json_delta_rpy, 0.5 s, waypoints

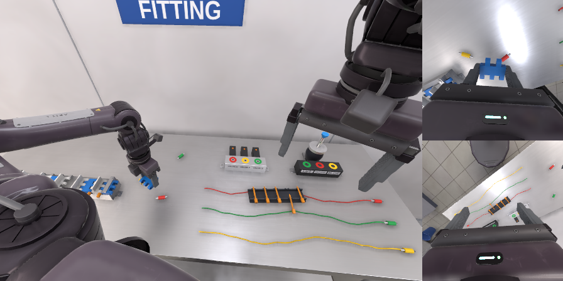R 374 9 444, 0 0 -100, 0 100 0, 110. L 315 461 97, 0 0 -100, -4 -100 0, 56. Base. Camera 123 50 669, 60 41 -69, 57 -82 0

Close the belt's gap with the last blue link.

{"right": {"position": {"x": -0.3, "y": 0.2, "z": 0.1}}, "left": {"position": {"x": -75.8, "y": 117.9, "z": 12.1}, "rotation": {"roll": 0.0, "pitch": 0.3, "yaw": 51.2}, "grip": 0.43}, "base": {"forward": 0.0, "left": -0.1, "turn_left": 0.0}}
